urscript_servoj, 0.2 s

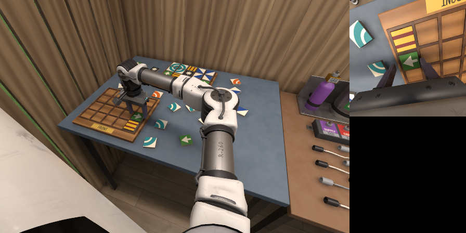R joints -15 91 -93 76 -89 87 -99, 606 491 55, 1 0 -100, -19 98 0, 64. Torso joints 631. Base. Head 34 46. Camera 237 45 604, 58 38 -72, 55 -83 0
servoj([-0.2688, 1.5837, -1.6237, 1.3271, -1.5554, 1.5179, -1.7362])
rq_move(106)
set_torso([0.631])
set_base([0.000, 0.000, 0.0000])
set_head([0.5856, 0.8002])

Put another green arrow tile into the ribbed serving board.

servoj([-0.1819, 1.5948, -1.6003, 1.4345, -1.5538, 1.5421, -1.5675])
set_torso([0.633])
